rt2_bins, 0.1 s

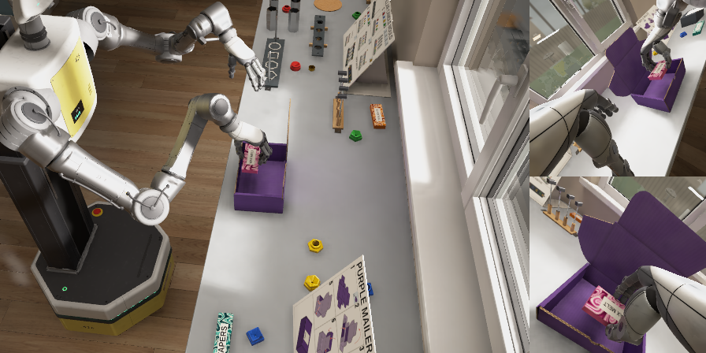R 644 -1 915, 0 0 -100, 100 3 0, 45, tips 13 19 134, 25 80 135, 7 80 135, -11 79 131. L 578 283 984, 8 -5 -100, -86 50 -9, 104, tips 9 10 133, 25 -112 135, 6 -113 135, -12 -113 131. Base. Camera 784 -1111 2056, -6 67 -74, 99 11 2

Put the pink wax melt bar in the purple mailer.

0 132 128 112 128 128 128 181 128 128 128 128 128 128 128 128 128 128 128 128 128 128 128 128 128 128 0 128 128 128 128 128 128 128 128 128 128 128 128 128 128 128
